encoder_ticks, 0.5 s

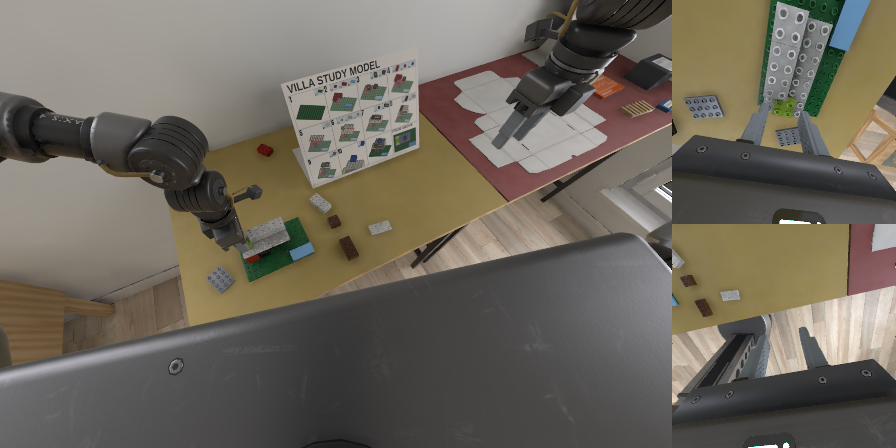R joints 147 59 -130 128 -82 28 -43, 383 -406 314, 0 1 -100, 24 -97 -1, 42. L joints 95 24 -112 128 -71 -9 116, 391 170 89, 0 0 -100, -97 -24 0, 42. Torso joints 750. Camera 113 -13 626, 45 -10 -89, -21 -98 0
3721,2719,563,3507,1112,2363,1560,42,3129,2316,769,3502,1239,1949,3366,42,750

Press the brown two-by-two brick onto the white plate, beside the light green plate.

3724,2719,564,3507,1110,2366,1560,42,3188,2150,778,3407,1277,2040,3430,48,748
